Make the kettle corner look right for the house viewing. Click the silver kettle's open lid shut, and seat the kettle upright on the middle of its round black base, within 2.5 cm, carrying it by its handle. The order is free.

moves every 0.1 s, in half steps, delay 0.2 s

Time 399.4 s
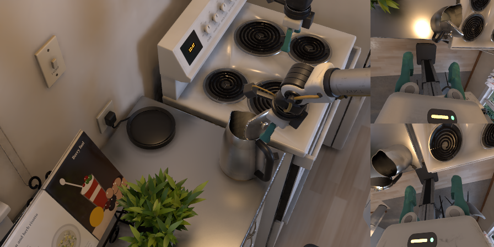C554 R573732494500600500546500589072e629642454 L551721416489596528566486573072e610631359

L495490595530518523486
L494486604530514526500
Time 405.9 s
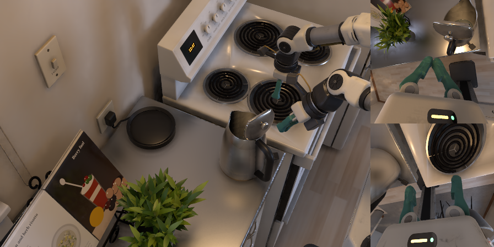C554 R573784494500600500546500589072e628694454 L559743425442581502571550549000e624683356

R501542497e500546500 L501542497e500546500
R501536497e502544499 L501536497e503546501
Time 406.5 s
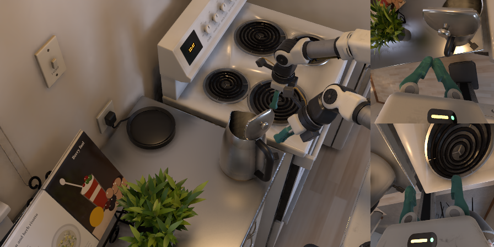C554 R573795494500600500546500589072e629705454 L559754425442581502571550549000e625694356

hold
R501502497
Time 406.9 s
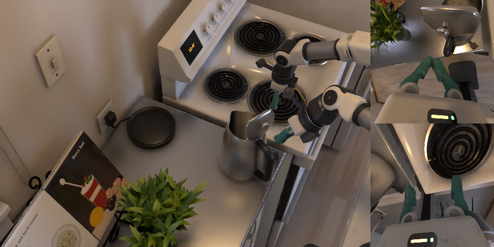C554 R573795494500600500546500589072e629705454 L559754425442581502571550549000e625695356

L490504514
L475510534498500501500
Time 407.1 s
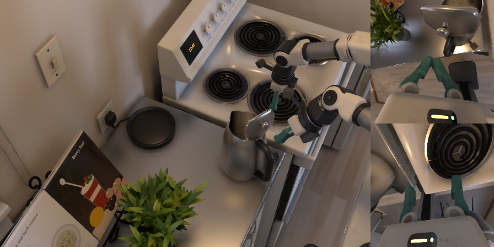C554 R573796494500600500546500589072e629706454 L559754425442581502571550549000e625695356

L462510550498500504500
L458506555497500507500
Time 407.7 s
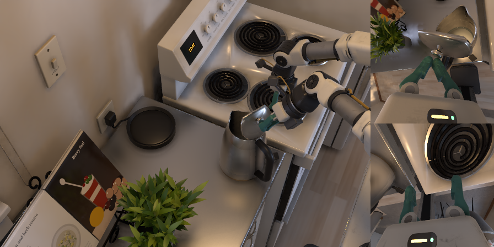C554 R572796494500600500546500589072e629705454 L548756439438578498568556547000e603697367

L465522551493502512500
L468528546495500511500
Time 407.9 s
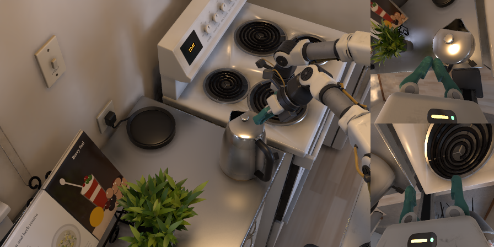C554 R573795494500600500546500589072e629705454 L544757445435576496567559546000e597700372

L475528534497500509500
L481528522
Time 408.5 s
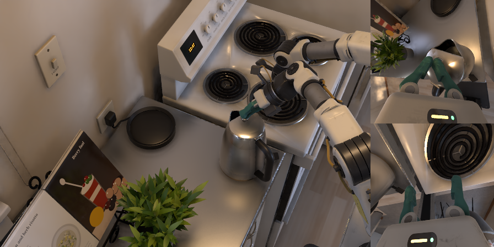C554 R573795494500600500546500589072e629705454 L538764453431572494563564544000e590707381

hold
L509496492489498505500
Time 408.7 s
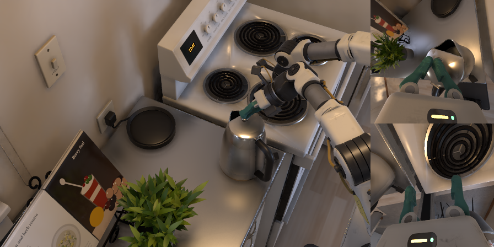C554 R573795494500600500546500589072e628706454 L538764453430571494562565544000e589708382

L523474484480496514512
L541468475475500524500
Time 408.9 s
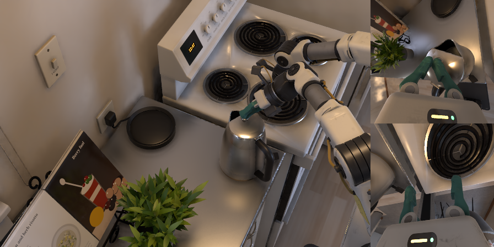C554 R573796494500600500546500589072e628706454 L539764453430571492561566543000e590708382

R505494497 L555474470476504529525
L563492464475508531500
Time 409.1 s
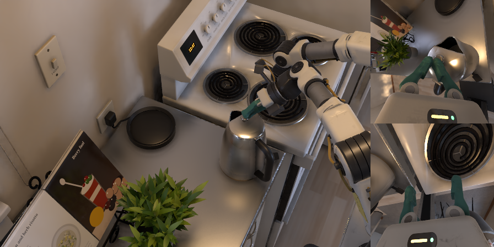C554 R572796495500600500546500589072e629706454 L542761451425565486556574538000e592707382

L564502466474508533537
L559510469474508533500
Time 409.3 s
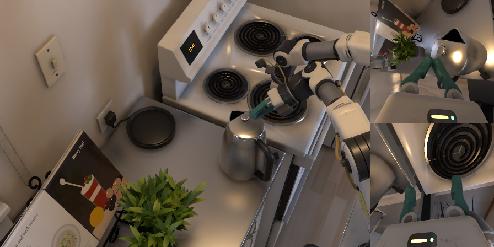C554 R573795494500600500546500589072e629705453 L548760448418555483549582530014e596705382

L555516470474508533506
L547526470477508533500
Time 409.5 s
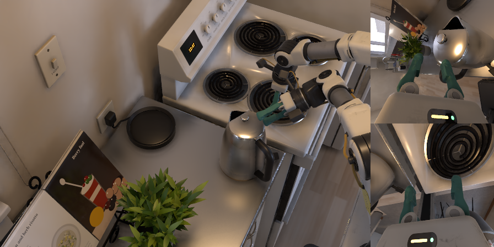C554 R573795494500600500546500589072e629705454 L554761445412544482540589521037e598705383

L540538470480508535500
L528550474484506537500
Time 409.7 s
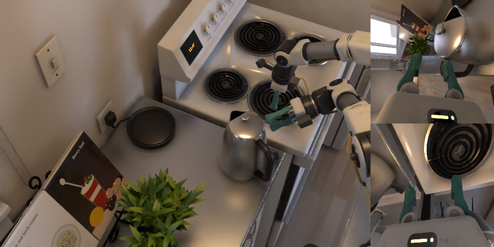C554 R573795494500600500546500589072e629705454 L558763443407533481531594512042e600705385

L519560478487506538500
L509560482489506534500e501544558
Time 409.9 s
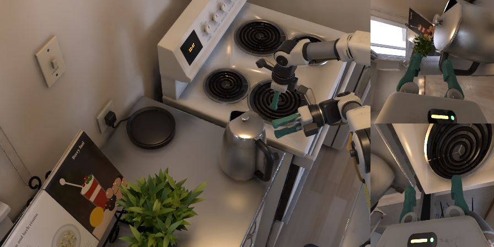C554 R573795494500600500546500589072e629705454 L561768440404520482519598506042e599708389

L506548484492506527500e511538548
L505528489e511522531
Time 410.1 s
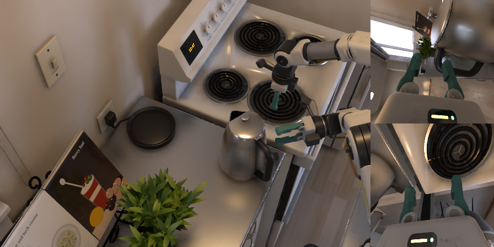C554 R573795494500600500546500589072e629705454 L562774439402507484507600502042e599712395

L503510493499500506500
L502500496
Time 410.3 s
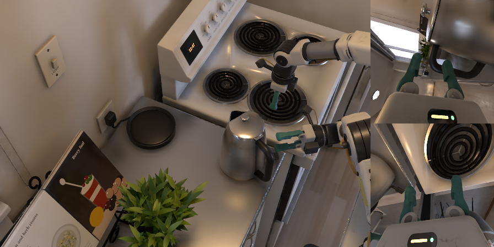C554 R573796494500600500546500589072e629705454 L563777438401500485500600500042e600715398

hold
L501498497
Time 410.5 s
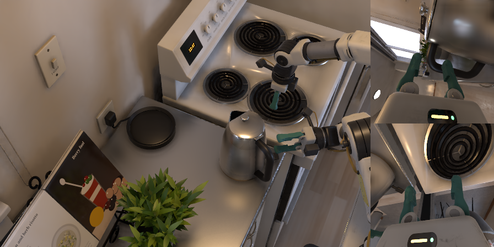C554 R573795494500600500546500589072e629705454 L563778438401500485500600500042e600715399

R501498497 L489498495
L468498493
L450496488
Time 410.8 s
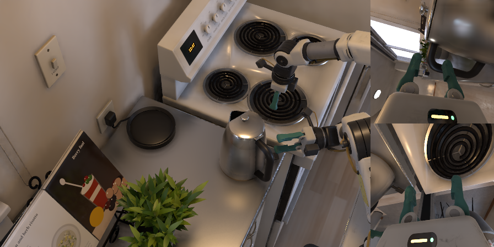C554 R573796494500600500546500589072e629705454 L563778438401500485500600500042e600715399

L447498486
L449498486
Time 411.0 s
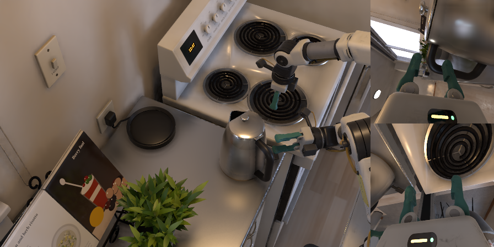C554 R573795494500600500546500589072e629705454 L559778437401500485500600500042e599714398

L453498488
L464498490
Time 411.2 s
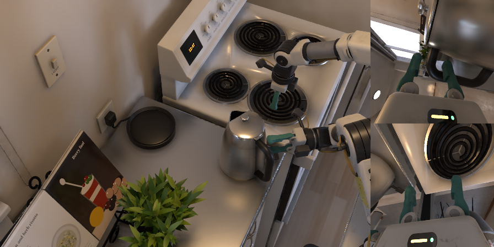C554 R573796494500600500546500589072e629705454 L553777436401500485500600500042e597714396

L483498492
hold
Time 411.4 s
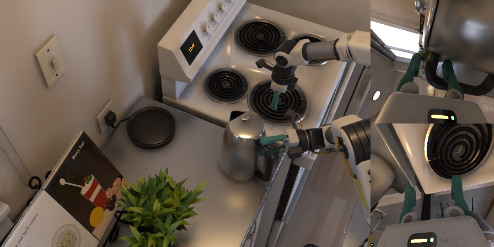C554 R573795494500600500546500589072e629705454 L549777435401500485500600500042e596714396

hold
L502498499500500500460
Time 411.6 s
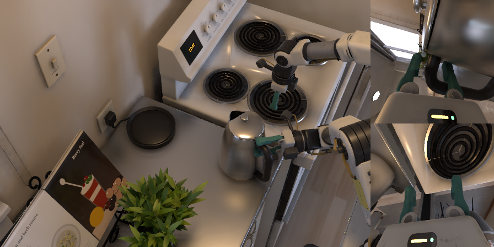C554 R573795494500600500546500589072e629705454 L547777435401500485500600500042e596714395

L502498499500500500460
L502498499500502500460
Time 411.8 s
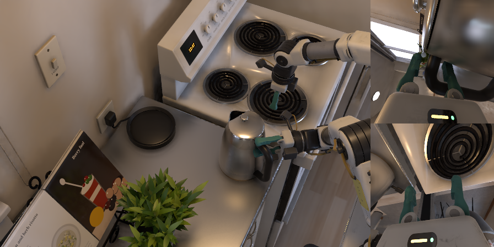C554 R573796494500600500546500589072e629705454 L547777435401500485500600500042e596714395

hold
L501498497500500500500
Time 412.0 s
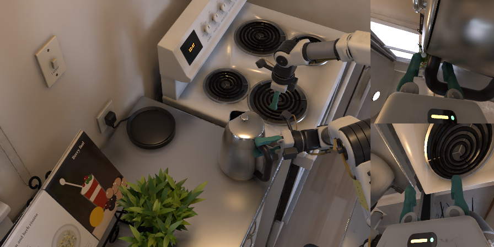C554 R573795494500600500546500589072e629705454 L547777435401500485500600500042e596714395

L502500496500500500470
hold
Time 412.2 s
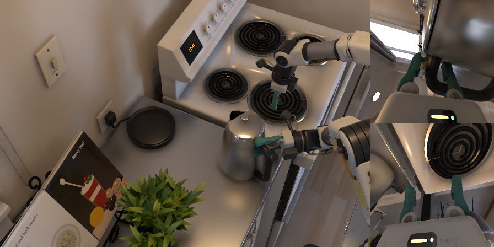C554 R573795494500600500546500589072e629705454 L547777435401500486500600500018e596714395

hold
hold
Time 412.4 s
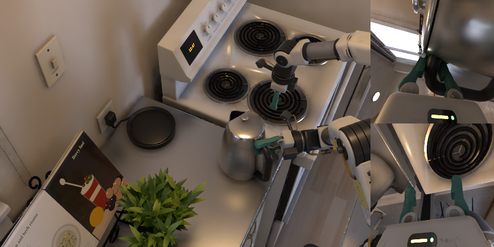C554 R573796494500600500546500589072e629705454 L547777435401500485500600500015e596713395

hold
hold
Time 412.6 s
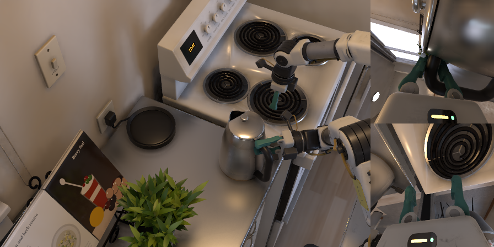C554 R573796494500600500546500589072e629705454 L547777435401500485500600500015e596713395

hold
L501470497505500504500
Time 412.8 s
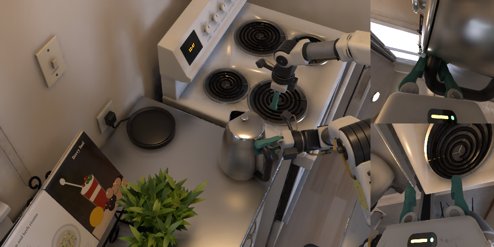C554 R573796494500600500546500589072e629705454 L547777435401500485500600500015e596713395

L499442498510500508500
L489420502515500511500
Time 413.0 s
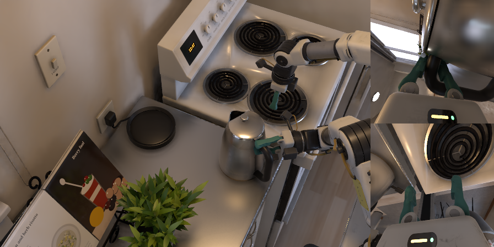C554 R573796494500600500546500589072e629705454 L547777435401501486501600500015e596713395

L475420505519502514500
L446434517517508510500
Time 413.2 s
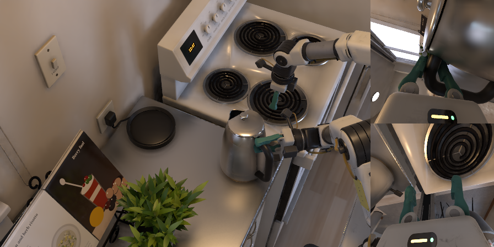C554 R572796494500600500546500589072e629705454 L547772435401499486499600502018e598710391

L423458529512514507500
L406478536508518504500
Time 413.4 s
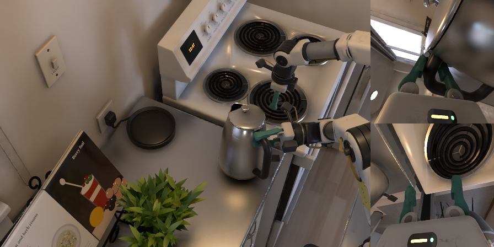C554 R573795494500600500546500589072e629705454 L544765436401497487496600507018e598708389

L404490537506520505500
L404490537506520505500
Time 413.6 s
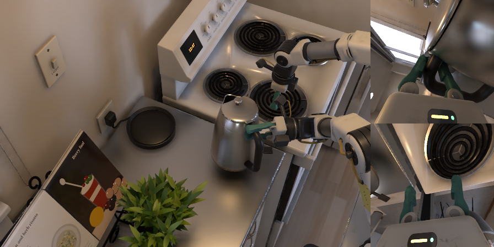C554 R573795494500600500546500589072e629705454 L535762440400496492496599509018e596708388

L407490534507520503500
L406490536507518503500
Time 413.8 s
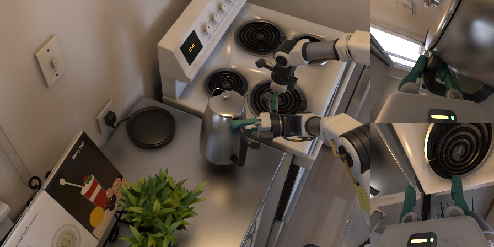C554 R572796494500600500546500589072e629705454 L525762444400495498495599510018e592710389

L406492536507518503500
L403492535507520503500
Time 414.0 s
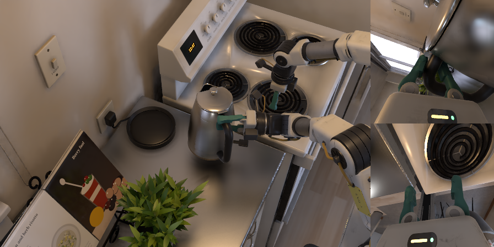C554 R572796494500600500546500589072e629705453 L516762448400495504496599512018e589713390

L404492534507520503500
L406490536507520503500
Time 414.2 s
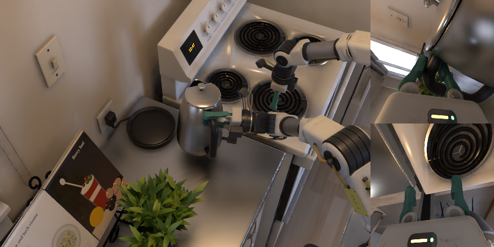C554 R573796494500600500546500589072e629705453 L506762451401495509496599513018e585716391

L406490536507518503500
L406490536507518503500
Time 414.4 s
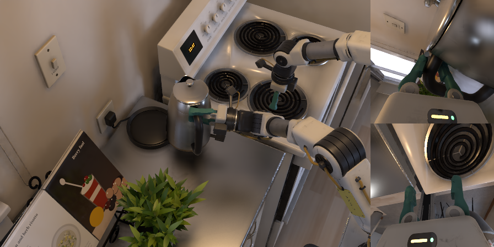C554 R572796494500600500546500589072e629705453 L496762455401494516497599514018e581720392

L407490534507520503500
L411490532507520503500
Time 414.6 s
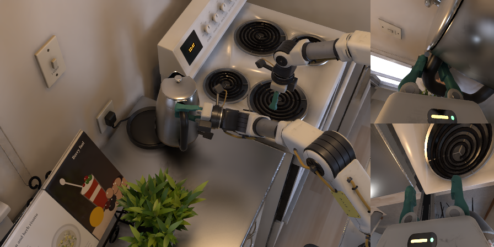C554 R572796494500600500546500589072e629705453 L486762459403494522497599515018e577726393

L417490530506518501500
L437500521506514501500
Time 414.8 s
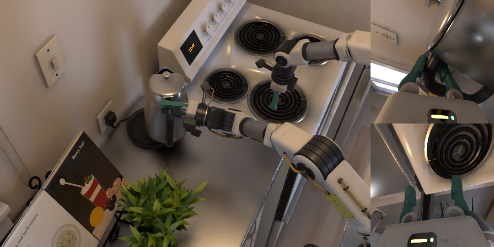C554 R572796494500600500546500589072e629705453 L477762463404493528498599516019e573733394

L460508513506510501500
L483508504
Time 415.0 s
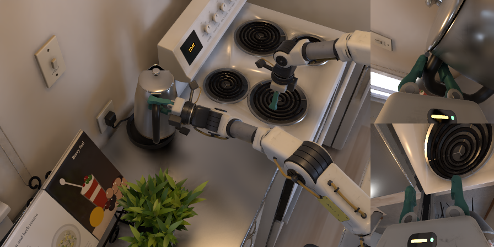C554 R572796494500600500546500589072e629705453 L468762467406493533499599517019e569742396

hold
hold
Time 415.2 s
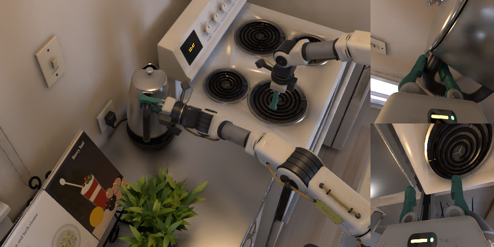C554 R572796494500600500546500589072e629705453 L464764468407493536499599517019e568747396

L505488497
hold
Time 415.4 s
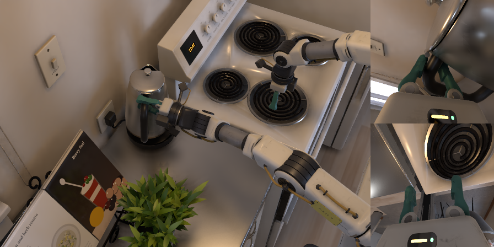C554 R572796494500600500546500589072e629705453 L464765468407493536499599516019e568747396

hold
hold
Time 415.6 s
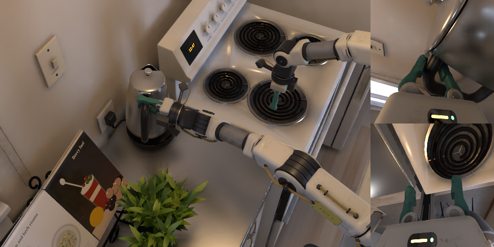C554 R573796494500600500546500589072e629705453 L464764468407493536499599517019e568747396

L500506493509500492500
L495520493511500485500
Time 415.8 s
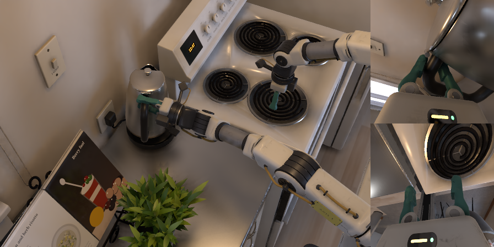C554 R572796494500600500546500589072e629705453 L464765468407493536499599517019e568747396

L497530495511500488500
L499528496507498495500
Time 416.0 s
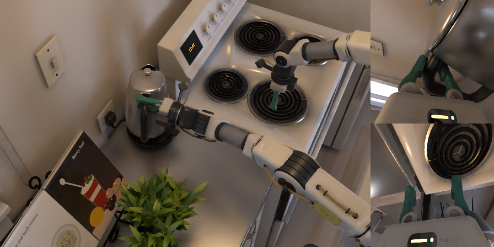C554 R572796494500600500546500589072e629705453 L463766468407496536503598518019e567749396

L504520495497500499500
L505512497486500500500
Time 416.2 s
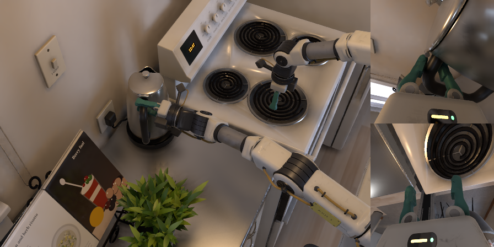C554 R572796494500600500546500589072e629705453 L462770468407498536506598520019e567752397

L507502495478500500500
L508502497476500500500
